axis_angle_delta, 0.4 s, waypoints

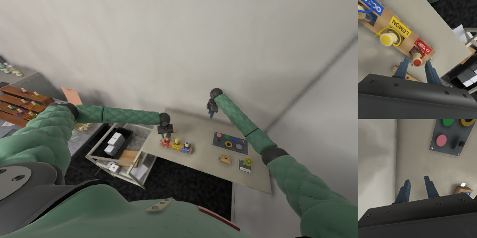R 864 -87 171, 0 0 -100, -95 -31 0, 36. L 617 229 100, 0 0 -100, -35 94 0, 41. Base. Camera 141 19 905, 63 15 -76, 22 -98 0

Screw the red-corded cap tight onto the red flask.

right position: 0.0 0.0 0.0
left position: -0.1 0.0 0.0; rotation: 0.01 0.00 1.00 49.4
base: 0.0 0.0 0.0
